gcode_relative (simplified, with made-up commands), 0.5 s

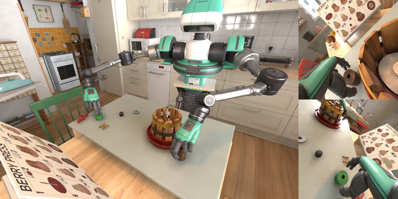R 529 -462 167, 0 0 -100, 63 78 0, 64, tips 15 7 124, 24 86 126, 6 86 125, -10 40 66, -21 39 60. L 608 60 151, 0 0 -100, -93 36 0, 63, tips 15 -8 124, 24 -86 125, 7 -86 125, -10 -40 66, -21 -39 60. Base. Camera 1035 132 595, -80 -39 -45, -43 90 -3

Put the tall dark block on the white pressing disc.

T1 G91 G1 X0.0 Y0.0 Z0.0 A0.0 B0.0 C0.0 S64.2
T2 G91 G1 X0.0 Y0.0 Z0.0 A0.0 B0.0 C0.0 S48.0
T2 M100 (thumb) 0.0 -7.2 0.0
T2 M100 (index) -1.0 2.7 0.1
T2 M100 (middle) 0.0 3.0 0.0
